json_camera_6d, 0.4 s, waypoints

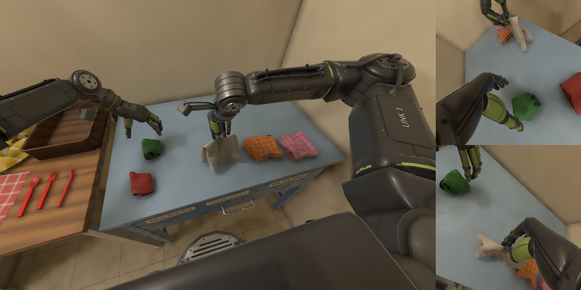R -3 -23 517, 6 76 65, -27 -61 74, 0, tips 11 38 124, 22 48 125, 7 51 126, -13 47 122, -28 49 110. L -283 -44 580, -9 64 76, -96 14 -23, 96, tips 15 9 124, 21 -102 125, 4 -102 125, -13 -103 121, -28 -102 104. Base. Head -15 52. Camera 1369, 0 -61 -79
{"right": {"position": [-0.003, -0.023, 0.517], "rotation": [-0.962, 0.215, -0.167, -0.267, -0.613, 0.743], "gripper": 0.000, "thumb": [0.011, 0.038, 0.124], "index": [0.022, 0.048, 0.125], "middle": [0.007, 0.051, 0.126], "ring": [-0.013, 0.047, 0.122], "little": [-0.028, 0.049, 0.110]}, "left": {"position": [-0.283, -0.044, 0.580], "rotation": [0.260, 0.756, -0.601, -0.961, 0.145, -0.235], "gripper": 0.096, "thumb": [0.015, 0.009, 0.124], "index": [0.021, -0.102, 0.125], "middle": [0.004, -0.102, 0.125], "ring": [-0.013, -0.103, 0.121], "little": [-0.028, -0.102, 0.104]}, "base": [0.000, 0.000, 0.000], "head": [-0.263, 0.909]}

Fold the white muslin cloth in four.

{"right": {"position": [0.007, 0.015, 0.500], "rotation": [-0.962, 0.216, -0.167, -0.267, -0.607, 0.748], "gripper": 0.000, "thumb": [0.021, 0.079, 0.099], "index": [0.018, 0.025, 0.112], "middle": [0.005, 0.038, 0.118], "ring": [-0.013, 0.048, 0.122], "little": [-0.027, 0.049, 0.109]}, "left": {"position": [-0.284, -0.044, 0.579], "rotation": [0.260, 0.756, -0.601, -0.961, 0.145, -0.235], "gripper": 0.095, "thumb": [0.015, 0.007, 0.124], "index": [0.021, -0.102, 0.125], "middle": [0.004, -0.102, 0.125], "ring": [-0.013, -0.103, 0.121], "little": [-0.029, -0.101, 0.104]}, "base": [0.000, 0.000, 0.000], "head": [-0.265, 0.909]}
